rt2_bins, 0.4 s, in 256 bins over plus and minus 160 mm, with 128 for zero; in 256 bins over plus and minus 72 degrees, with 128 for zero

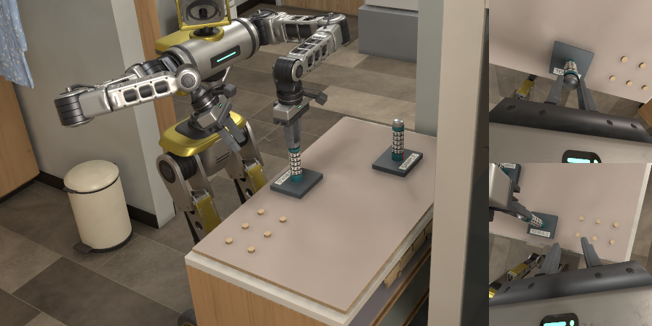R 385 -235 220, 43 27 -86, 53 -85 0, 40. L 420 -65 155, 0 0 -100, 21 -98 0, 27. Base. Camera 1522 -1225 1080, -64 56 -52, 71 70 -10

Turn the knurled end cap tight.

0 128 128 128 128 128 128 163 128 128 128 128 128 46 255 128 128 128
